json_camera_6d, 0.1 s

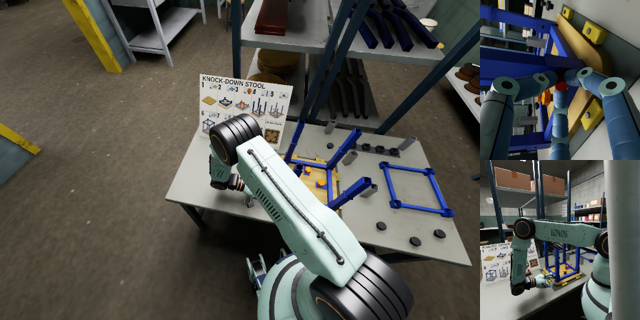R 159 145 769, 96 26 10, -17 27 95, 11, tips 0 -12 145, 12 7 146, -12 8 145. Base. Camera 783, 0 -55 -84
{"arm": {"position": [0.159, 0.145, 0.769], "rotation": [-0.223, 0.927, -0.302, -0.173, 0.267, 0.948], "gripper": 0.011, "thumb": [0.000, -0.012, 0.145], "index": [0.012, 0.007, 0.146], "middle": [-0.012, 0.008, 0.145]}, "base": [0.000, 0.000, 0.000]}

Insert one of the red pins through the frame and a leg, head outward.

{"arm": {"position": [0.163, 0.145, 0.769], "rotation": [-0.222, 0.927, -0.303, -0.171, 0.269, 0.948], "gripper": 0.000, "thumb": [0.000, 0.002, 0.137], "index": [-0.010, -0.005, 0.131], "middle": [0.009, -0.003, 0.131]}, "base": [0.000, 0.000, 0.000]}
